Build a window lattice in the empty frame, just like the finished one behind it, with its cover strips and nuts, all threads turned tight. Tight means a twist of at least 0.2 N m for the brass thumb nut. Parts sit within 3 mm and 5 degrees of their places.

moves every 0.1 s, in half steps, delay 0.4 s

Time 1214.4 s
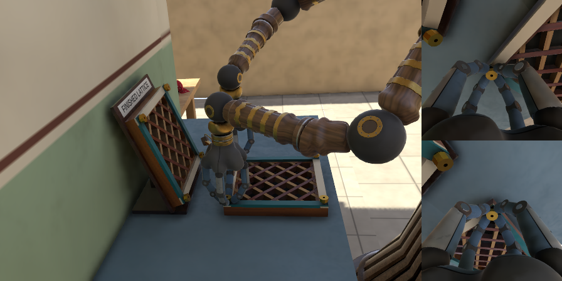C525 R507663572500600500598500481019t500481679i520499679m501520679r481501678e568553646 L498663504500600500545500589019t500518679i519499678m499480678r481500679e574586432

R503498500500598500500e512528496 L500498500500598500500e471456487
R504498499500598500500 L500496500500598500500
R503498500500596500500i486503492m497483491r513497493 L500496500500596500500e472458491
R503498500500596500500e514530491 L500496500500596500500
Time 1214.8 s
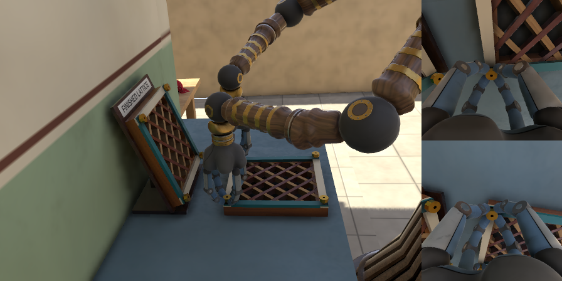C525 R507663572500600500559500419019t500481680i520499679m501520679r481501678e572559647 L498663503500600500594500535019t500518679i519499678m500480678r481500679e568578428

R503498497500596500500 L500496500500598500500i487503493m500513493
R502498499500598500500e514532489 L500496500502596499500
R502498499500598500500 L501496502502596499500e476462499
R502498499500596500500 L501498502501598502500
